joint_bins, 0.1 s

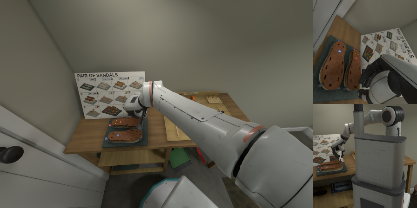R joints -72 -2 113 4 39 -60, 208 536 898, 29 4 -96, -29 96 -4, 14, tips 21 49 177, 34 84 178, 9 84 178, -14 58 93, -31 55 84. Torso joints 321. Base. Head 43 46. Camera -1 213 1389, 51 47 -72, 68 -73 0

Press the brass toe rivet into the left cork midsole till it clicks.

133 129 128 145 130 114 26 128 128 128 128 128 128 128 128 128 128 128 128 128 128 128 128 128 128 128 128 128
